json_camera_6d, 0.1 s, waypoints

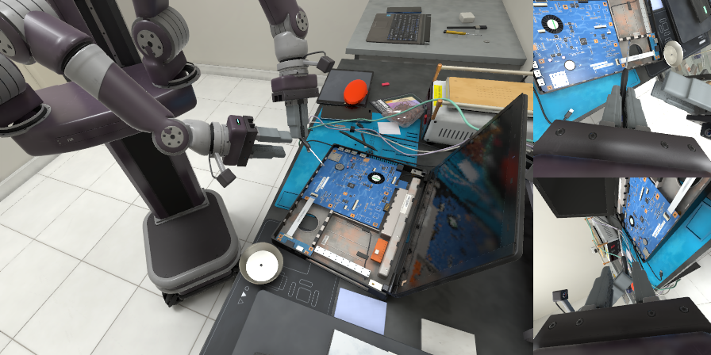R 33 -71 586, 93 1 37, -29 66 69, 32. L 74 -104 631, 12 96 24, -85 22 -47, 10. Camera 1291, -10 -68 -73
{"right": {"position": [0.033, -0.071, 0.586], "rotation": [0.238, 0.747, -0.620, -0.288, 0.664, 0.690], "gripper": 0.032}, "left": {"position": [0.074, -0.104, 0.631], "rotation": [0.510, 0.147, -0.848, -0.852, 0.222, -0.474], "gripper": 0.010}}

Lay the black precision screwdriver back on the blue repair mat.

{"right": {"position": [-0.033, -0.070, 0.549], "rotation": [0.247, 0.746, -0.618, -0.290, 0.665, 0.688], "gripper": 0.032}, "left": {"position": [0.117, -0.146, 0.673], "rotation": [0.542, 0.037, -0.840, -0.777, 0.404, -0.483], "gripper": 0.000}}
